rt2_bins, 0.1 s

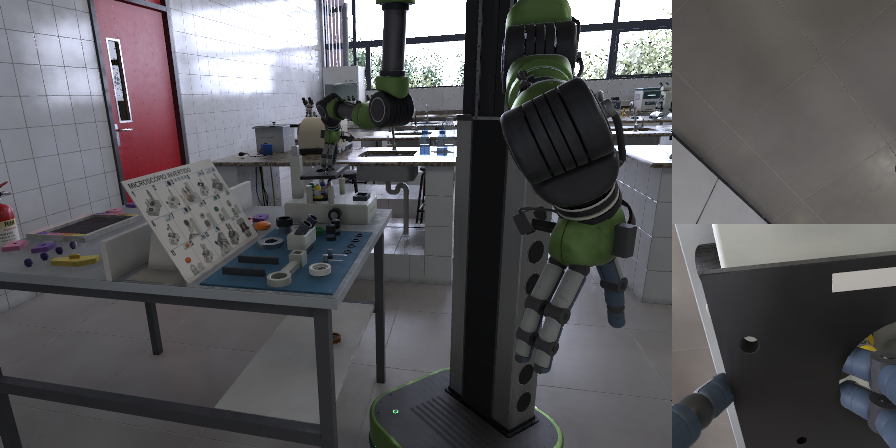R 62 -655 187, 8 -10 -99, 71 71 -1, 56, tips 0 -35 145, 12 37 147, -12 38 147. L 442 592 176, 0 0 -100, -100 0 0, 126, tips 0 75 145, 12 -74 147, -12 -74 147. Base. Camera 889 856 438, -47 -84 -27, -87 50 -4

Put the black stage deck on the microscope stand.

0 126 126 127 128 128 128 173 128 128 128 128 128 128 128 128 128 128 128 128 128 128 128 0 128 128 128 128 128 128 128 128 128 128 128 128
